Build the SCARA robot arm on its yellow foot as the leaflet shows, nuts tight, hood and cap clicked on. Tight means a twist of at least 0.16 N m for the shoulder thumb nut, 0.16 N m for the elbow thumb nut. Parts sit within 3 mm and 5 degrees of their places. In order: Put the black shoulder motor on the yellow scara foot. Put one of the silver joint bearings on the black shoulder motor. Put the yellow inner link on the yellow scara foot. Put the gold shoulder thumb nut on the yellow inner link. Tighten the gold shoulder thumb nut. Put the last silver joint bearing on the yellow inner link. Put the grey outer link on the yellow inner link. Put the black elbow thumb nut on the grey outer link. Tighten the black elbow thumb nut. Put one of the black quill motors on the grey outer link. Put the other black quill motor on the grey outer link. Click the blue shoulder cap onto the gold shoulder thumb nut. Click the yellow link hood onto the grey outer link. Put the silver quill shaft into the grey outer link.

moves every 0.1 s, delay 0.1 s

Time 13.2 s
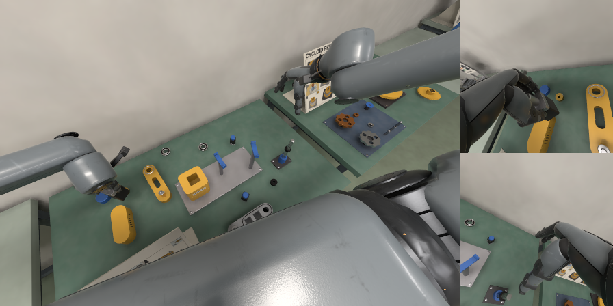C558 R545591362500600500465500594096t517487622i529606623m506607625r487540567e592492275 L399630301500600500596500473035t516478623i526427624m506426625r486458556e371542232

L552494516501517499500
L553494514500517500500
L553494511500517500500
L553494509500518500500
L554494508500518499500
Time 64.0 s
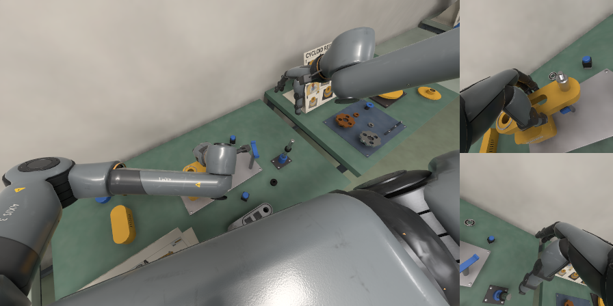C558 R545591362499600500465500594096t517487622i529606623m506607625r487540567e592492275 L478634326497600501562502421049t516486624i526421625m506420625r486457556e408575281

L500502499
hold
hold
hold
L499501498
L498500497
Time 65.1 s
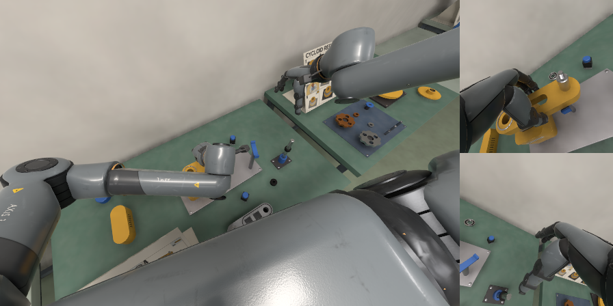C558 R545591362499600500465500594096t517487622i529606623m506607625r487540567e591492275 L477634326497600501561502421049t517487624i526421625m506421625r486457556e407575280

L499501499
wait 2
L497500499
hold
L496499499
L497498500
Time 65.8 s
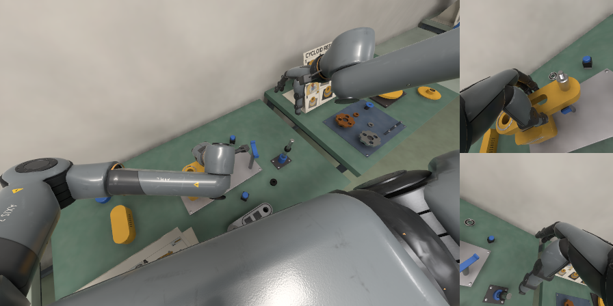C558 R545591362499600500465500594096t517487622i529606623m506607625r487540567e591492275 L476634326498600501561502421049t517487624i526421625m506421625r486457556e406575280

L499499501
L499500501
L499501501
hold
L499502500
L499501502
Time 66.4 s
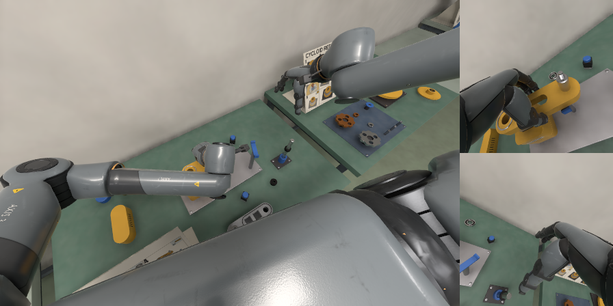C558 R545591362499600500465500594096t517487622i529606623m506607625r487540567e591492275 L477634326497600501561502421049t517487624i526421625m506421624r486457556e407575281

L498500503
L498499503
L499498504
L499498503
L499499502
L499500501
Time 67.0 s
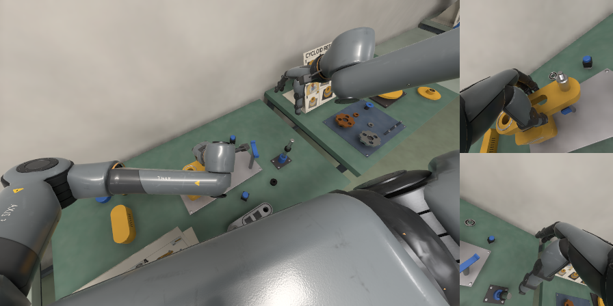C558 R545591362499600500465500594096t517487622i529606623m506607625r487540567e591492275 L477634327498600500561501421049t517487624i526421625m506421625r486457556e407575281

L499501501
L499501501
hold
L500500502
L501499504
L500499504
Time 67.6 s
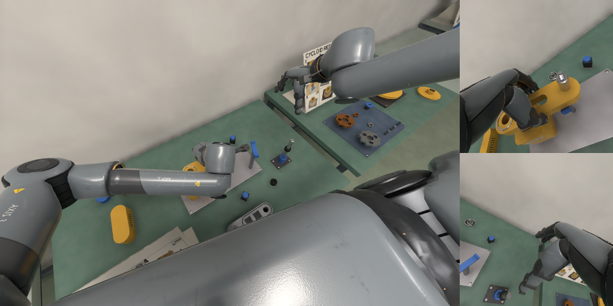C558 R545591362499600500465500594096t517487622i529606623m506607625r487540567e592492275 L477634327497600500561502421049t517487624i526421625m506421624r486457556e407576281

L500498502
L500498500
L500499500
L500500500
L500501500
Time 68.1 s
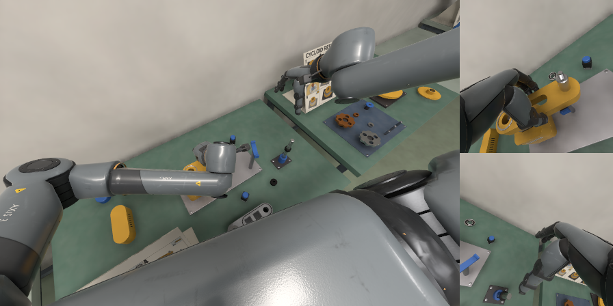C558 R545591362499600500465500594096t517487622i529606623m506607625r487540567e592492275 L478634326498600500562502421049t517487624i526421625m506421625r486457556e408576281

hold
L500501501
L501499501
L501499500
L501500499
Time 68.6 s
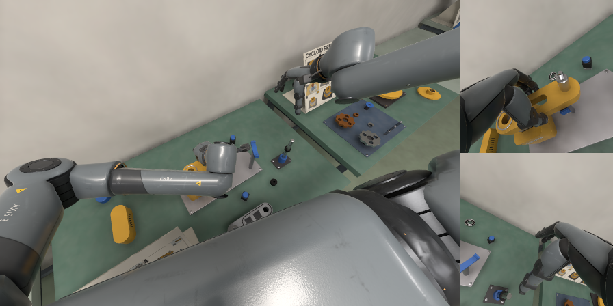C558 R545591362499600500465500594096t517487622i529606623m506607625r487540567e592492275 L478634327497600500562502421049t517487624i526421625m506421625r486457556e408576281

L501501499
hold
L500502499
L501501499
L502500498
L501500499
hold
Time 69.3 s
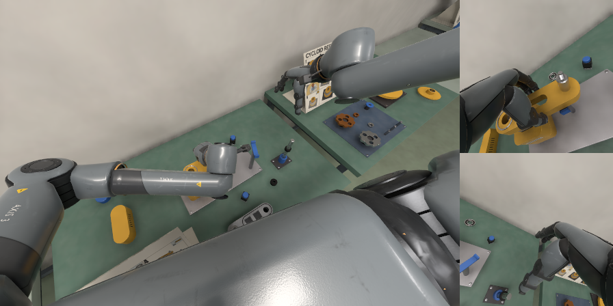C558 R545591362499600500465500594096t517487622i529606623m506607625r487540567e592492275 L478634326497600501562502421049t517487624i526421625m506421624r486457556e408576281

hold
L500501499
hold
L501500498
L501499498
L500499498
L500500499
L500501499
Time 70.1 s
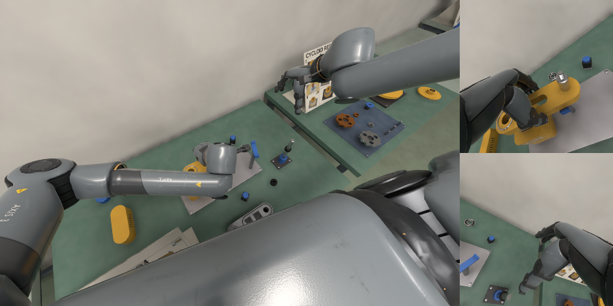C558 R545591362499600500465500594096t517487622i529606623m506607625r487540567e592492275 L478634326497600501561502421049t517487624i526421625m506421625r486457556e408576280

hold
hold
L500500497
L500500496
L500499496
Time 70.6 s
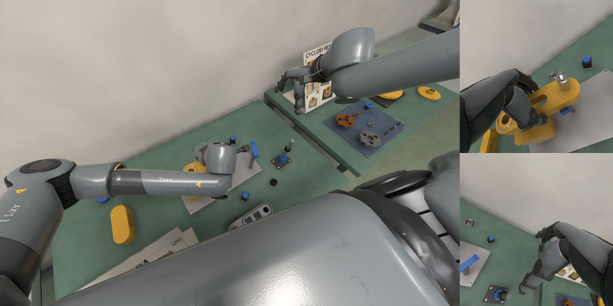C558 R545591362499600500465500594096t517487622i529606623m506607625r487540567e592492275 L478634326497600501561502421049t517487624i526421625m506421625r486457556e408576280

L499498495
L499499498
hold
L500500499
L500501500
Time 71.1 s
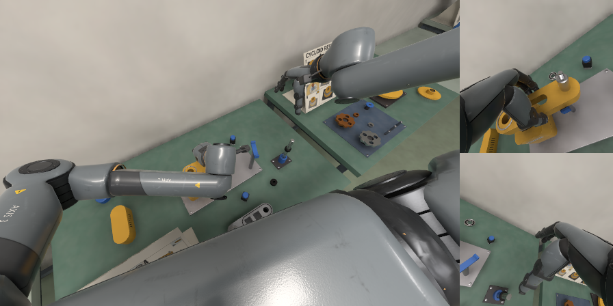C558 R545591362499600500465500594096t517487622i529606623m506607625r487540567e592492275 L477634326497600501561502421049t517487624i526421625m506420625r486457556e408576280

hold
L499501498
L498500498
L498499497
L498498497
L498498498
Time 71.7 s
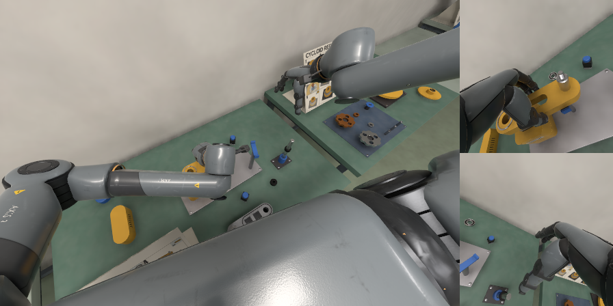C558 R545591362499600500465500594096t517487622i529606623m506607625r487540567e591492275 L477634325497600501561502421049t517487624i526421625m506420625r486457556e407576280

L498499500
L498500500
hold
L499501500
hold
L497500500
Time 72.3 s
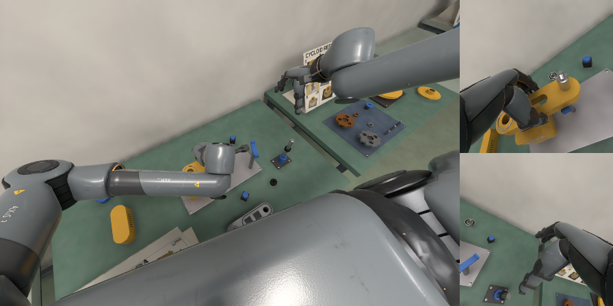C558 R545591362499600500465500594096t517487622i529606623m506607625r487540567e591492275 L477634326497600501561502421049t517487624i526421625m506421625r486457556e407576280

L496499499
L496499500
L496498501
L497498501
L499499501
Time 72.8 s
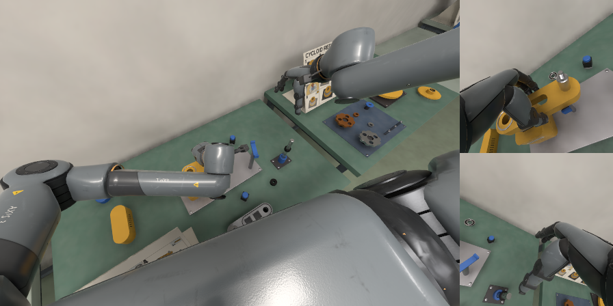C558 R545591362499600500465500594096t517487622i529606623m506607625r487540567e591492275 L476634326498600500561502421049t517487624i526421625m506421625r486457556e406576280

L499500501
L499501501
hold
hold
L499500501501499498500
L499498501502499496500
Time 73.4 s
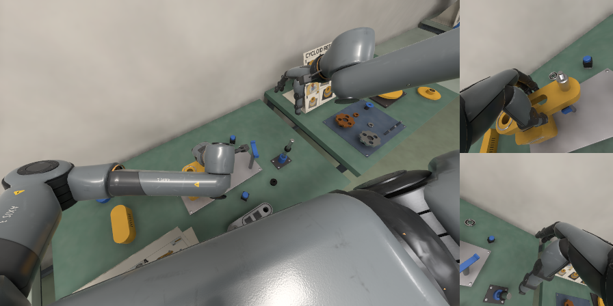C558 R545591362499600500465500594096t517487622i529606623m506607625r487540567e591492275 L477634326498600501561502421049t517487624i526421625m506421625r486457556e407576280

L500499501502498495500
L500501501
L500504501501499499500
L500506501
L500498500
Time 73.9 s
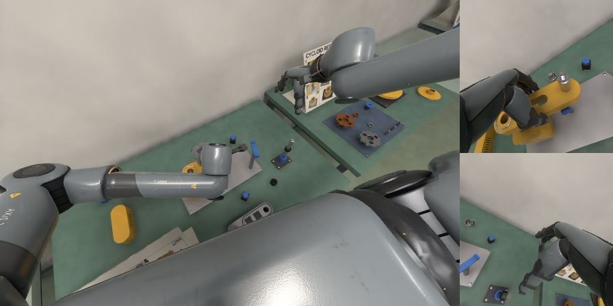C558 R545591362499600500465500594096t517487622i529606623m506607625r487540567e592492276 L477634327502600503562501421049t517487624i526421625m506421624r486457556e406577279

hold
L500499501
hold
hold
hold
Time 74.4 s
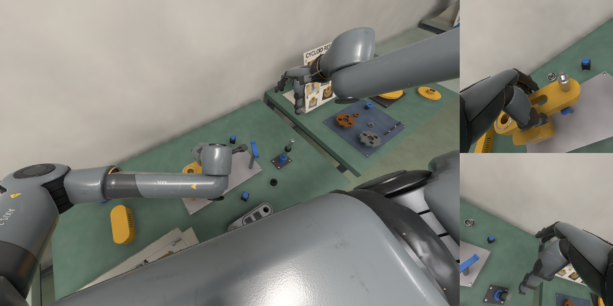C558 R545591362499600500465500594096t517487622i529606623m506607625r487540567e592492275 L477634326502600503562501421049t517487624i526421625m506421624r486457556e405577279

L499497501502500498500
L499495500503500496500
L498493500505501494500
L498491501506501493500
L498491500505501493500
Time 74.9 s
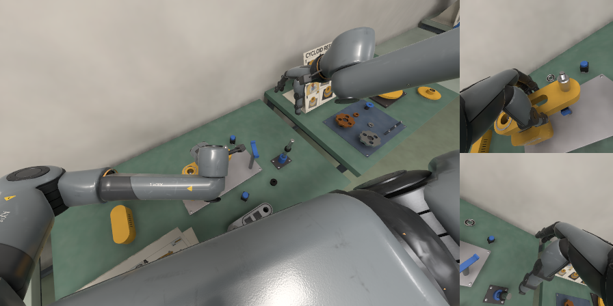C558 R545591362499600500465500594096t517487622i529606623m506607625r487540567e591492275 L477632326508599507560501420049t519487624i526421625m506421624r486457556e401577275

L499492499505502494500
L499493499504502495500
L500495499503501497500
L500496500
L500498500501500499500
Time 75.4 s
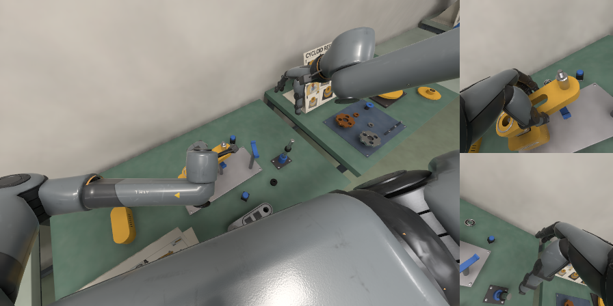C558 R545591362499600500465500594096t517487622i529606623m506607625r487540567e592492275 L476630327516598513559501419049t520487624i526421625m506422624r486457556e398576272

hold
L500498499t504455485i499522495
hold
hold
L500498499500501500500
hold
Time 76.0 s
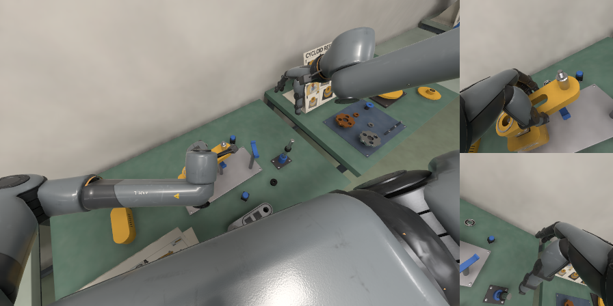C558 R545591362499600500465500594096t517487622i529606623m506607625r487540567e592492275 L477630327517598514559501419049t519487624i526421625m506422624r486457556e397576272

Lt503455485i499522495
hold
L500499499500501501500
L499499499499503502500
L499499499499504503500
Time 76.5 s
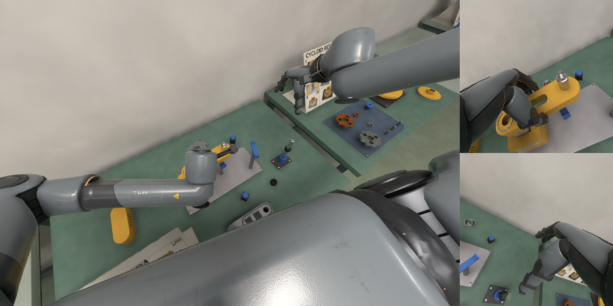C558 R545591362499600500465500594096t517487622i529606623m506607625r487540567e592492275 L477630326516598513557502418049t518487624i526421625m506421625r486457556e397576272

L500499499499504503500e500493504
hold
L500498500
hold
hold
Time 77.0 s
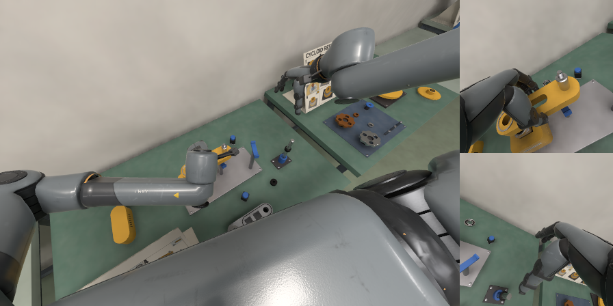C558 R545591362499600500465500594096t517487622i529606623m506607625r487540567e592492275 L476630326513599511553502415049t517487624i526421625m506421625r486457556e397574273

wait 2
L501498500500499500500
L501498500499498501500
hold
L500497500500499501500
L500497500500499501500
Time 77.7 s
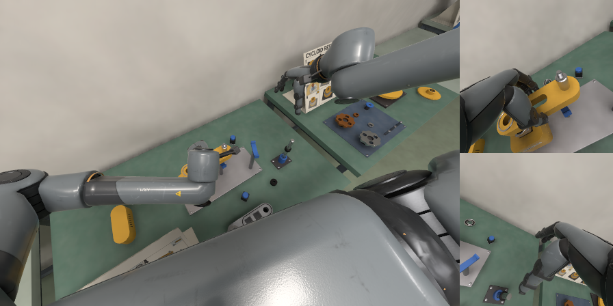C558 R545591362499600500465500594096t517487622i529606623m506607625r487540567e592492275 L476630326512599510555502416049t517487624i526421625m506421625r486457556e398575274

L500498499500499500500
hold
hold
hold
Lt504455485i499522495m499522493
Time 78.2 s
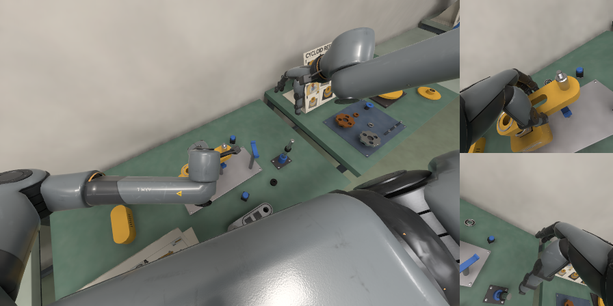C558 R545591362499600500465500594096t517487622i529606623m506607625r487540567e592492275 L476630326512599510556502417049t517487624i526421625m506421625r486457556e399575274

hold
hold
hold
L500499500
L500500500
L501500499
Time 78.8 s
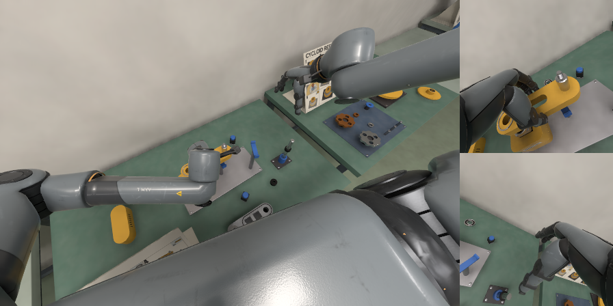C558 R545591362499600500465500594096t517487622i529606623m506607625r487540567e592492275 L476631326512599510556502417049t516487624i526421625m506421625r486457556e399575274

L501501499
L500501499
L500502499
L499503499
L499504499
